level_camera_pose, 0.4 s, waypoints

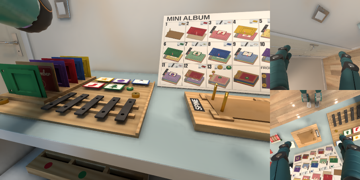R 140 -135 213, 0 100 0, -87 0 50, 126, tips 0 -75 146, 12 74 147, -12 74 147. L -434 -254 520, -41 40 82, 41 88 -22, 126, tips 0 75 145, 12 -74 147, -12 -74 147. Base. Head 30 21. Camera 1019, 0 36 93, 100 0 0
R535466303500600500413500550126t500500500i500500500m500500500 L392437380459540582541588478126t500500500i500500500m500500500 B500500500 E500500

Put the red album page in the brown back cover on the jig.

L401434390476532592514594470126
